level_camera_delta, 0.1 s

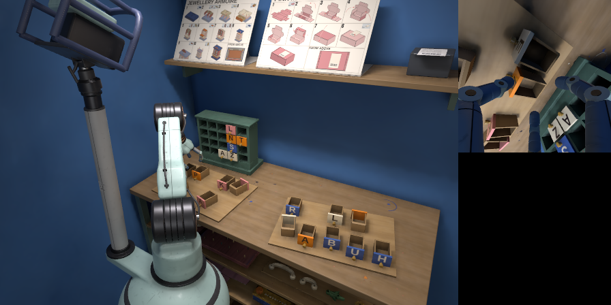R -239 762 1373, 22 93 30, 58 -37 73, 71, tips 0 -44 147, 38 22 146, -38 22 147. Base. Camera 871, -3 47 88, 100 6 0

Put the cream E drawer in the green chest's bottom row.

R445503499499502501501t500501500i500500500m500500500 B500500500
